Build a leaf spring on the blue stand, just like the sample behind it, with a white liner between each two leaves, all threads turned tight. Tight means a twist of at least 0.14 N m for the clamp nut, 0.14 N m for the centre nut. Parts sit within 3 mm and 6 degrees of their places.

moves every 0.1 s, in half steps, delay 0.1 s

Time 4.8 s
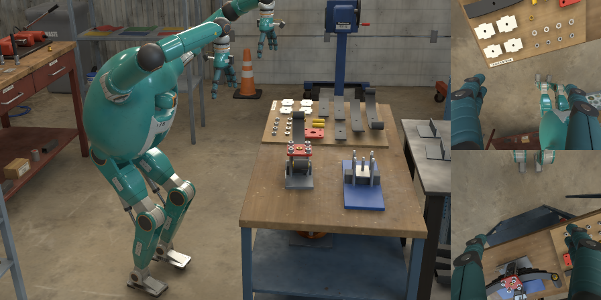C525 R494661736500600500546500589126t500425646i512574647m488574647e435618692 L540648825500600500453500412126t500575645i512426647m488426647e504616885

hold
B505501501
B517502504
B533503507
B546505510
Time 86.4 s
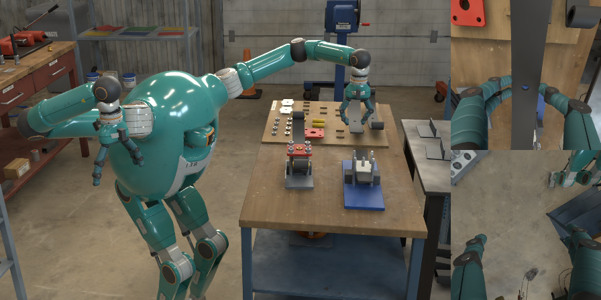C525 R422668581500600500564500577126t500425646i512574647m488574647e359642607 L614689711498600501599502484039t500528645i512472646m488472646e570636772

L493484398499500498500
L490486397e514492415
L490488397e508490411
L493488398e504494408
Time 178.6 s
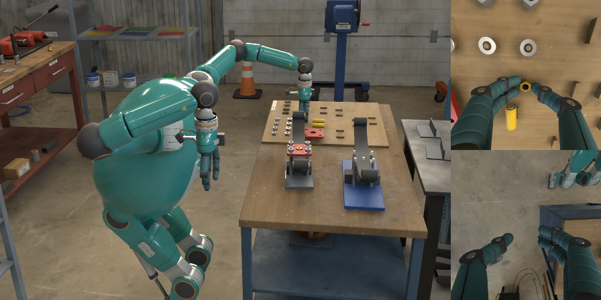C525 R485668563500600500515500599040t500471645i512528646m488528646e416636557 L580718799501600500517500599016t500516646i512484647m488481647e508645811

Lt500494500i500506500m500507499
L501506504t500499500i500501500m500508499
Lt500496498i500503499m500506498
Lt500491496i500506497m500509497
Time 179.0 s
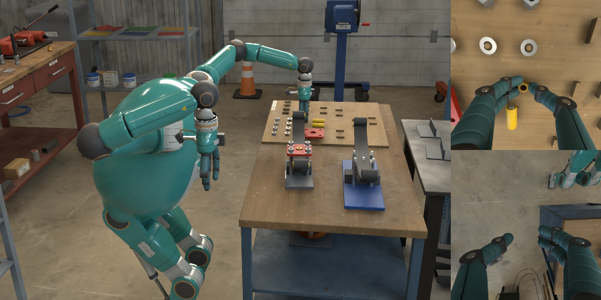C525 R485668563500600500515500599040t500471645i512528646m488528646e416636557 L580718799501600499517501599010t500512647i512488647m488483648e508645811

Lt500487494i500510496m500512495
Lt500487494i500511496m500513495
Li500510496m500513495
hold
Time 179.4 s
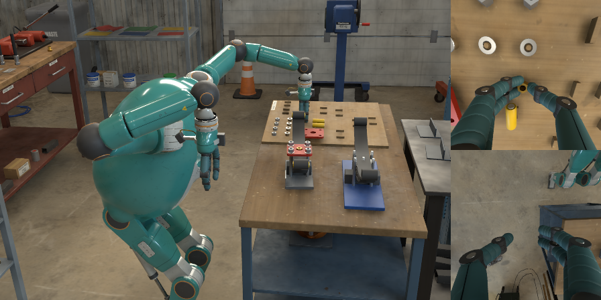C525 R485668563500600500515500599040t500471645i512528646m488528646e416636557 L580718799501600499517501599007t500510645i512489647m488484647e508645811

Lm500512496
hold
L499492504
L499470502
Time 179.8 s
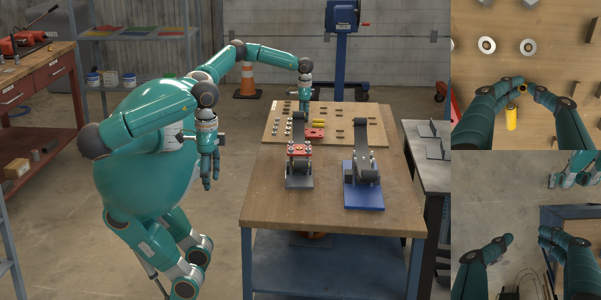C525 R485668563500600500515500599040t500471645i512528646m488528646e416636557 L580718799501600500517500599006t500510645i512489646m488485647e508645811

L502446501
L501428498
L501424498
L500434500
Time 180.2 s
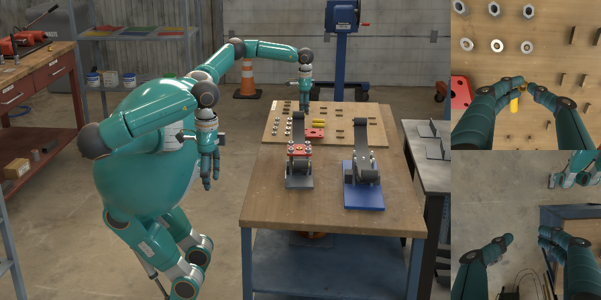C525 R485668563500600500515500599040t500471645i512528646m488528646e416636557 L580705800501600500517500599006t500510645i512489646m488485647e506643812

L502448501
L502462499
L501478498
hold
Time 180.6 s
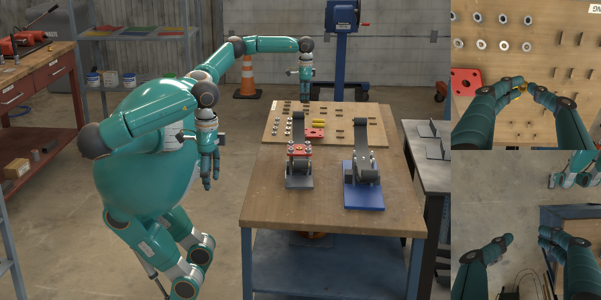C525 R485668563500600500515500599040t500471645i512528646m488528646e416636557 L580695799501600500517500599006t500510645i512489646m488485647e506641811

L499498502
hold
L500500500i500510496m500510497
B500499499
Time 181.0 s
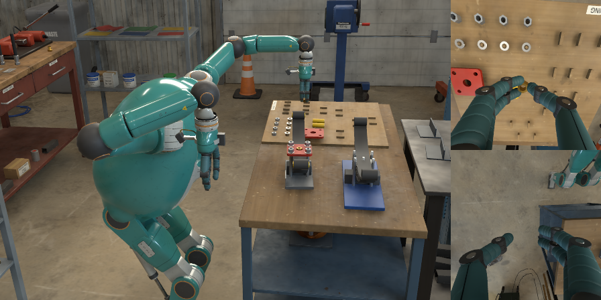C525 R485668563500600500515500599040t500471645i512528646m488528646e416636557 L580695800501600500517500599006t500510645i512489646m488485647e506641811

B501495496
B501489491
B502483486
B503478482
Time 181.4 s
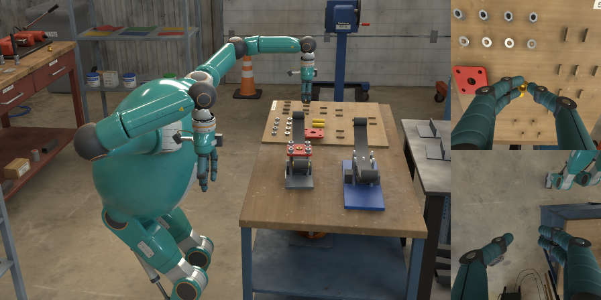C525 R483668560500600500517500599040t500471645i512528646m488528646e414636555 L582695794500600500519500598006t500510645i512489646m488485647e508641808

B503473479
B503470476
B504467473
B504465471
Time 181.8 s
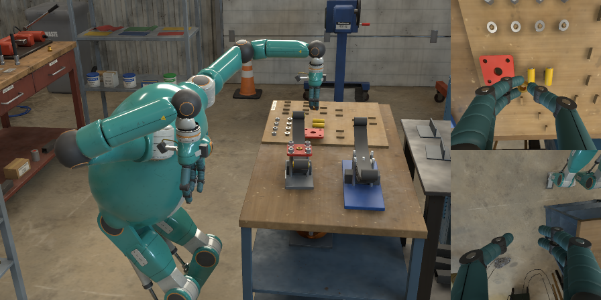C525 R473668544500600500524500597040t500471645i512528646m488528646e405636546 L588695772500600500525500597006t500510645i512489646m488485647e514641792

B504464471
B504465471
B503466472
B503468474
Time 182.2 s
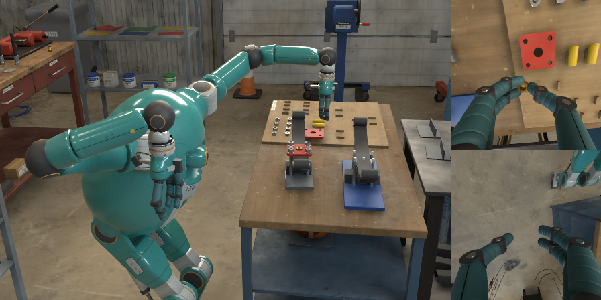C525 R459668526500600500532500595040t500471645i512528646m488528646e391636533 L593695742500600500534500594006t500510645i512489646m488485647e522641769

B503471476
B503475479
B503480483
B502485488
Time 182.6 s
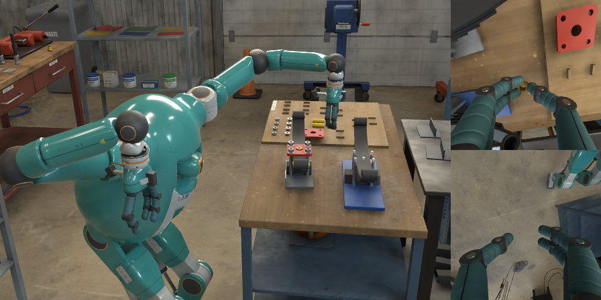C525 R447668513500600500539500592040t500471645i512528646m488528646e379636525 L596695719500600500540500591006t500510645i512489646m488485647e527641750

B501490492
R500498502
hold
hold
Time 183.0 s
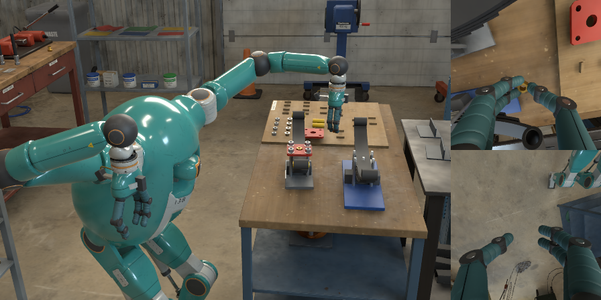C525 R443668509500600500541500591040t500471645i512528646m488528646e375636521 L596694712501600500542500591006t500510645i512489646m488485647e529641743

hold
hold
L504482480500490500500
L510466458500476500500
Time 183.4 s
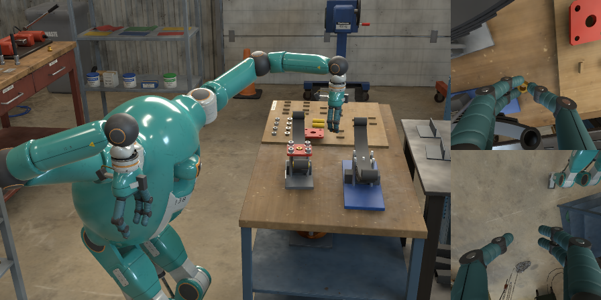C525 R443668509500600500541500591040t500471645i512528646m488528646e375636522 L596694713500600500541500591006t500510645i512489646m488485647e528641743

L518462428500466500500
L522464404500458500500
L525468388500452500500
L527472382500448500500i500511495
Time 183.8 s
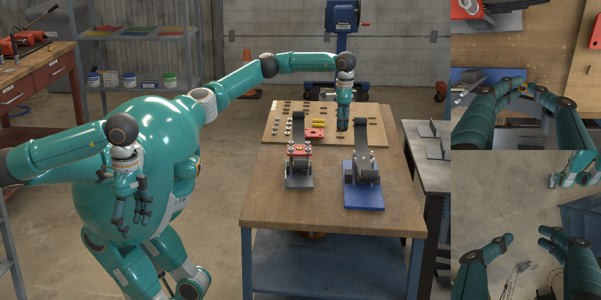C525 R443668509500600500541500591040t500471645i512528646m488528646e375636521 L600686695500600500515500599006t500510645i512489646m488485647e536641735

L527480380500448500500
L527488380500450500500
L525500390500454500500e536492408
L522510404500458498500e528494418
